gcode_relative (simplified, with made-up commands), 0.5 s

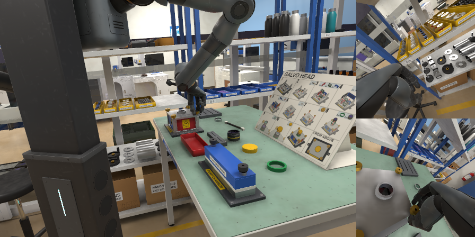R 433 -274 107, -1 -1 -100, 94 -35 -1, 27, tips 16 25 123, 25 68 125, 6 68 124, -13 41 61. L 301 375 88, 0 -1 -100, -71 -70 1, 12, tips 16 -32 123, 25 -61 124, 6 -61 125, -13 -40 67. Base. Camera -589 -522 377, 91 31 -28, 30 -95 -8

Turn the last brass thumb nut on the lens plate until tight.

T1 G91 G1 X-0.9 Y0.0 Z0.1 A0.3 B-0.1 C59.9 S27.1
T1 M100 (ring) 0.1 -0.8 3.5
